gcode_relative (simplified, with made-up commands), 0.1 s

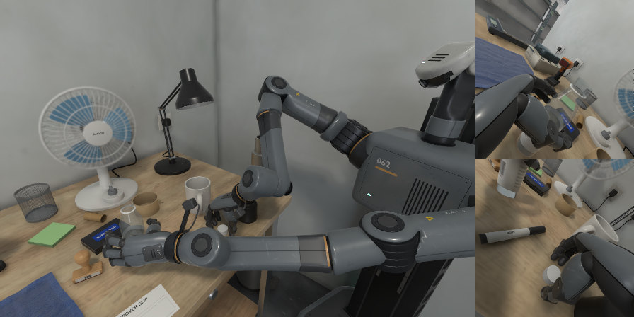R 536 -256 896, -1 0 -100, 50 -86 0, 52, tips 16 12 123, 27 81 124, 6 81 124, -16 81 121. L 774 -264 982, 16 -95 -28, -99 -17 0, 75, tips 17 -1 123, 28 -92 124, 6 -92 125, -17 -92 121. Camera 751 221 1377, -44 -79 -43, -88 48 2

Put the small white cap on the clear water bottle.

T1 G91 G1 X0.0 Y0.0 Z0.0 A0.0 B0.0 C0.0 S42.9
T1 M100 (thumb) -0.1 2.5 0.0
T1 M100 (index) 0.1 -2.3 0.0
T1 M100 (middle) 0.0 -2.6 0.0
T1 M100 (ring) 0.2 -2.4 0.0
T2 G91 G1 X0.0 Y0.0 Z0.0 A0.0 B0.0 C0.0 S64.0
T2 M100 (thumb) 0.0 -3.1 0.0
T2 M100 (index) -0.4 3.0 0.0
T2 M100 (middle) 0.0 2.6 0.0
T2 M100 (ring) 0.1 2.4 0.0
